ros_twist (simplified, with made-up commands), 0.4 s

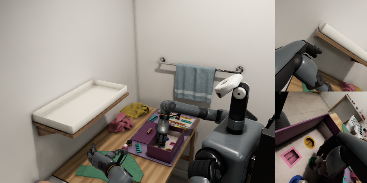R 499 -115 55, 12 4 -99, -47 88 -3, 22, tips 17 28 124, 25 66 125, 6 66 125, -13 40 66. L 457 359 311, 57 -77 -28, -81 -57 -10, 96, tips 17 13 122, 29 -106 123, 6 -107 125, -18 -107 121. Base. Camera -204 837 974, 62 -65 -43, -74 -67 -4

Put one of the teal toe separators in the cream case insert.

right_twist: {linear: {x: 0.012, y: -0.013, z: 0.118}, angular: {x: 0.09, y: -0.12, z: -0.43}}
right_gripper: {position: 0.036}
right_thumb: {thumb_x: 0.001, thumb_y: -0.016, thumb_z: 0.000}
right_index: {index_x: 0.003, index_y: 0.013, index_z: 0.000}
right_middle: {middle_x: 0.000, middle_y: 0.013, middle_z: 0.000}
right_ring: {ring_x: 0.000, ring_y: 0.000, ring_z: 0.000}
left_twist: {linear: {x: 0.000, y: 0.000, z: 0.000}, angular: {x: 0.00, y: 0.00, z: 0.00}}
left_gripper: {position: 0.096}
left_thumb: {thumb_x: 0.000, thumb_y: 0.000, thumb_z: 0.000}
left_index: {index_x: 0.000, index_y: 0.000, index_z: 0.000}
left_middle: {middle_x: 0.000, middle_y: 0.000, middle_z: 0.000}
left_ring: {ring_x: 0.000, ring_y: 0.000, ring_z: 0.000}
cmd_vel: {linear: {x: 0.000, y: 0.000}, angular: {z: 0.000}}
